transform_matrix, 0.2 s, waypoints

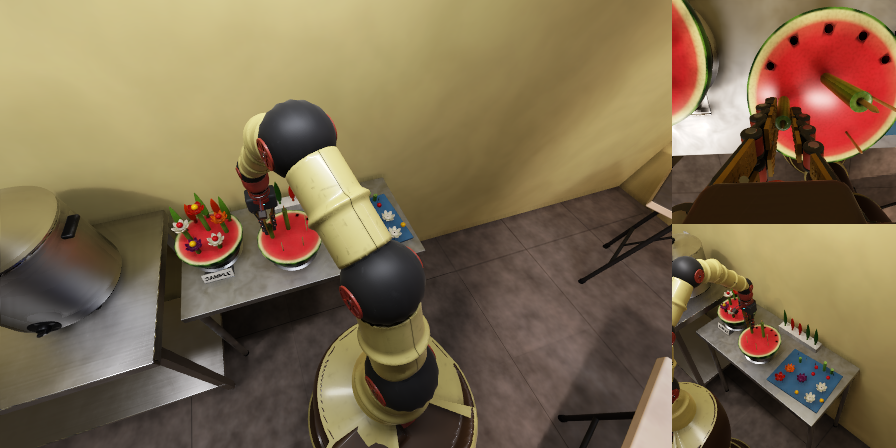R 645 -15 179, 1 1 -100, -35 -94 -1, 14. Camera 39 147 982, 47 -36 -80, -60 -80 0
matrix: 0.938 -0.345 0.013 0.645 -0.345 -0.938 0.010 -0.015 0.008 -0.014 -1.000 0.179; gripper: 0.014

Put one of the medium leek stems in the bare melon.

matrix: 0.938 -0.345 0.016 0.644 -0.345 -0.938 0.008 -0.015 0.012 -0.013 -1.000 0.168; gripper: 0.000
